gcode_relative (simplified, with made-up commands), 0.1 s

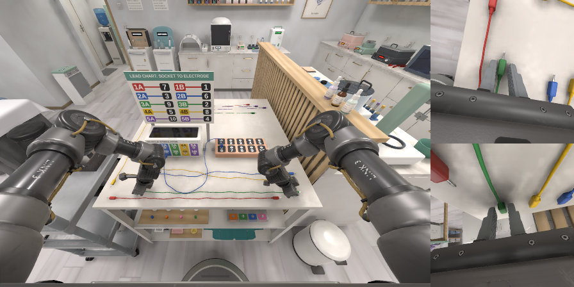R 469 -398 19, 0 -67 -74, 100 -1 0, 21. L 475 388 19, 1 55 -84, 100 -1 0, 21. Base. Head 0 45. Camera 132 0 695, 71 0 -71, 0 -100 0

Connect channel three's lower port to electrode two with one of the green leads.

T1 G91 G1 X0.0 Y0.0 Z0.0 A0.0 B0.0 C0.0 S0.0
T2 G91 G1 X0.1 Y0.3 Z-0.6 A0.0 B0.0 C0.0 S0.0
